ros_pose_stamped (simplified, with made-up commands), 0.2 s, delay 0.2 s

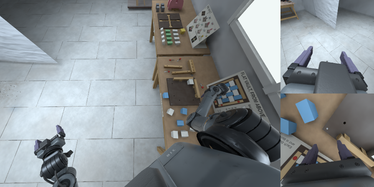R 60 -699 86, -10 -7 -99, 97 22 -11, 63. L 485 392 356, 86 25 -44, 20 -97 -17, 94. Base. Head -36 69. Camera 205 -33 926, 29 -21 -93, -59 -81 0
right_pose: {position: {x: 0.0604, y: -0.6989, z: 0.0861}, orientation: {x: -0.624, y: -0.779, z: 0.057, w: 0.016}}
right_gripper: {position: 0.0629}
left_pose: {position: {x: 0.4846, y: 0.3916, z: 0.3560}, orientation: {x: -0.846, y: -0.039, z: -0.516, w: 0.126}}
left_gripper: {position: 0.0940}
base: {forward: 0.0000, left: 0.0000, turn_left: 0.000}
head: {pan: -0.632, tilt: 1.200}

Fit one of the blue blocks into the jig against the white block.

right_pose: {position: {x: -0.0519, y: -0.6700, z: 0.0859}, orientation: {x: -0.764, y: -0.645, z: 0.019, w: 0.007}}
base: {forward: -0.0002, left: -0.0002, turn_left: 0.000}
